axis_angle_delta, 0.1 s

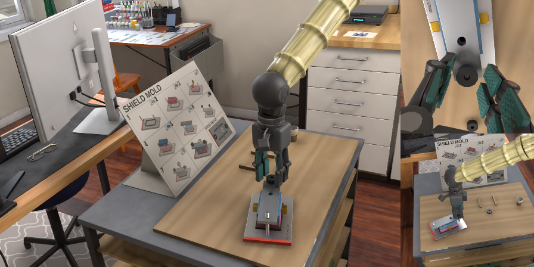R 586 273 105, 0 0 -100, 100 -6 0, 42. Camera 176 1083 698, 55 -70 -46, -81 -57 -9

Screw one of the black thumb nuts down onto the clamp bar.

position: -0.1 -0.1 0.1; rotation: 0.00 0.00 1.00 13.0; gripper: 4.2
